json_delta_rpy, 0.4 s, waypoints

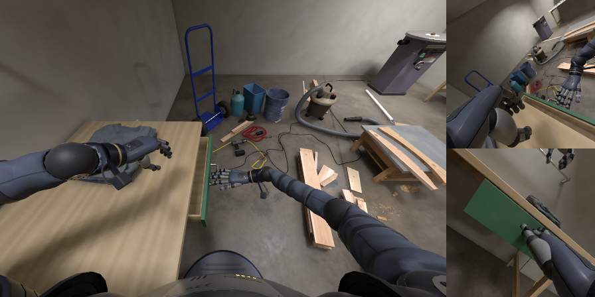R 488 -19 673, 2 50 -86, 3 86 50, 28, tips 55 104 75, 27 141 100, 4 153 98, -18 145 98, -40 123 85. L 422 200 993, 21 -14 -97, -82 51 -25, 34, tips 15 -23 125, 21 -72 125, 4 -72 125, -12 -72 122, -27 -74 109. Base. Head 0 49. Camera 128 0 1390, 66 0 -75, 0 -100 0

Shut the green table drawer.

{"right": {"position": {"x": 2.0, "y": 25.9, "z": -0.6}, "rotation": {"roll": -0.3, "pitch": 0.0, "yaw": -0.1}, "grip": 0.31, "thumb": {"thumb_x": 0.1, "thumb_y": 0.0, "thumb_z": -0.1}, "index": {"index_x": 0.3, "index_y": 2.4, "index_z": -3.7}, "middle": {"middle_x": -0.8, "middle_y": 1.3, "middle_z": 0.7}, "ring": {"ring_x": -0.2, "ring_y": 0.7, "ring_z": -0.6}, "little": {"little_x": -0.1, "little_y": 0.1, "little_z": -0.1}}, "left": {"position": {"x": 0.4, "y": 0.1, "z": -0.2}, "thumb": {"thumb_x": 0.2, "thumb_y": 0.0, "thumb_z": 0.0}, "index": {"index_x": -0.5, "index_y": 0.5, "index_z": 0.3}, "middle": {"middle_x": 0.0, "middle_y": -0.1, "middle_z": 0.0}, "ring": {"ring_x": 0.0, "ring_y": -0.1, "ring_z": 0.0}, "little": {"little_x": 0.1, "little_y": -0.1, "little_z": 0.0}}}
